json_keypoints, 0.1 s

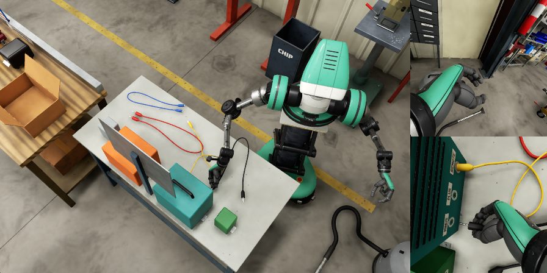R 526 -437 57, 79 21 -58, -35 -62 -70, 16, tips 13 29 125, 24 60 126, 6 62 126, -11 43 57, -22 41 52. L 445 403 195, 71 -41 -57, -51 -86 0, 28, tips 15 -26 124, 24 -68 125, 6 -69 126, -10 -40 66, -21 -39 60. Base. Camera 1249 -289 1936, -47 -13 -87, -25 97 -1
{"right": {"points": [431.0, -461.9, 126.1, 532.1, -425.6, 69.6, 519.4, -448.2, 44.1], "thumb": [13.1, 29.2, 124.9], "index": [24.1, 59.5, 126.1], "middle": [6.5, 61.7, 126.0], "ring": [-10.5, 42.6, 56.8], "little": [-21.7, 41.3, 51.8]}, "left": {"points": [359.9, 452.4, 262.7, 433.0, 382.0, 194.4, 457.3, 423.3, 194.6], "thumb": [14.6, -25.6, 124.1], "index": [23.9, -68.4, 125.1], "middle": [6.0, -68.6, 125.5], "ring": [-10.0, -40.0, 65.9], "little": [-21.0, -39.2, 59.8]}, "base": [0.0, 0.0, 0.000]}

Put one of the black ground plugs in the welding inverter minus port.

{"right": {"points": [439.8, -464.0, 129.8, 537.2, -432.6, 66.3, 529.5, -445.4, 51.6], "thumb": [15.8, 39.6, 122.5], "index": [23.0, 54.3, 124.8], "middle": [6.3, 56.7, 123.9], "ring": [-10.6, 42.3, 57.6], "little": [-21.4, 41.4, 51.9]}, "left": {"points": [359.8, 452.6, 262.7, 433.0, 382.2, 194.4, 457.2, 423.5, 194.6], "index": [23.9, -68.3, 125.1], "ring": [-10.0, -40.0, 66.0], "little": [-21.4, -39.6, 59.1]}, "base": [0.0, 0.2, 0.000]}
